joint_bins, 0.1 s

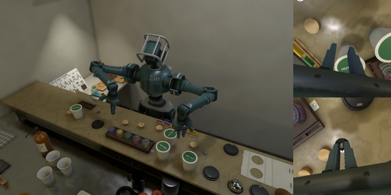R joints 120 39 -111 110 -76 82 -94, 437 -159 116, 11 -5 -99, -35 -94 1, 11. L joints 119 61 -110 85 -76 97 -113, 480 395 145, -1 0 -100, 71 -71 0, 26. Torso joints 503. Base. Camera 1340 615 1063, -72 -38 -58, -46 89 -2

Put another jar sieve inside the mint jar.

125 113 131 111 131 129 124 0 129 135 127 122 124 131 123 59 129 128 128 128
